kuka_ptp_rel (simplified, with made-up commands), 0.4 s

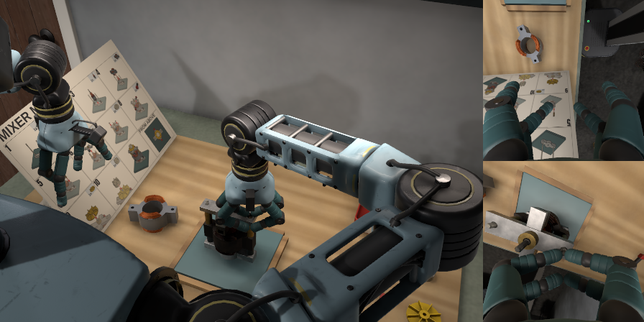R joints 97 42 -100 111 -88 83 -42, 435 -131 144, 0 0 -100, 34 -94 0, 2, tips 19 -9 109, 19 9 109, -19 8 109, -19 -9 109. L joints 103 59 -94 123 -80 92 -119, 392 194 211, 0 -1 -100, -100 6 0, 112, tips 19 64 132, 19 -71 129, -19 -24 131, -19 24 131. Torso joints 754. Base. Camera -116 -324 780, 72 27 -64, 34 -94 -1

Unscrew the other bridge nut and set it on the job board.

R: PTP_REL {A1 -0.85, A2 0.97, A3 0.89, A4 -1.29, A5 -0.53, A6 0.74, A7 -37.95}
R: GRIP(0.0)
R: SET_thumb({thumb_x 0.0, thumb_y 3.9, thumb_z -2.9})
R: SET_index({index_x 0.0, index_y -5.1, index_z -4.3})
R: SET_middle({middle_x 0.0, middle_y -3.5, middle_z -4.3})
R: SET_ring({ring_x 0.0, ring_y 3.6, ring_z -4.3})
